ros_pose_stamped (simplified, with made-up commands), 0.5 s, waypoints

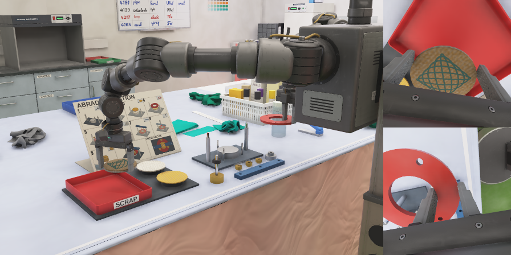R 406 -211 172, 0 0 -100, -100 6 0, 35. L 599 495 110, -1 -1 -100, 90 44 -1, 104. Base. Camera -500 1137 596, 72 -64 -28, -67 -74 -2
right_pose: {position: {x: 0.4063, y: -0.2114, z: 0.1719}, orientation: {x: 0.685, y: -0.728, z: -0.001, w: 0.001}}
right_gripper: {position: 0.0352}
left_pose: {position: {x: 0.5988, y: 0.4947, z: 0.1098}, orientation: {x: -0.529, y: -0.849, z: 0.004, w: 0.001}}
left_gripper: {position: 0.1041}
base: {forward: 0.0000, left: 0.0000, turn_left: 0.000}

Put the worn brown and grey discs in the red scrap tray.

right_pose: {position: {x: 0.4064, y: -0.2116, z: 0.1738}, orientation: {x: 0.686, y: -0.728, z: 0.001, w: -0.003}}
right_gripper: {position: 0.0230}
left_pose: {position: {x: 0.6012, y: 0.5368, z: 0.1019}, orientation: {x: -0.528, y: -0.849, z: 0.000, w: 0.000}}
left_gripper: {position: 0.0920}
